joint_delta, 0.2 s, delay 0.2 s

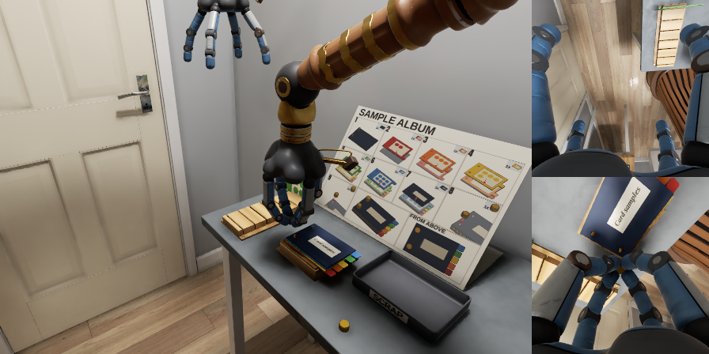R joints -8 88 -119 87 89 -60 -72, 525 225 100, 0 1 -100, -98 20 0, 10, tips 0 -14 177, 15 -1 178, 0 16 178, -16 -1 177. L joints 82 88 -82 102 90 -99 150, 589 582 392, -1 0 -100, 64 -77 0, 195, tips 0 110 179, 110 0 179, 0 -110 179, -110 0 179. Torso joints 451. Base. Camera 122 -224 496, 53 72 -45, 80 -60 0

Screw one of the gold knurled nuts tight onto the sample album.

R495486485481494509493490t500519488i471502480m501468477r529503479 L500499499500499501500500 T501 B500500500
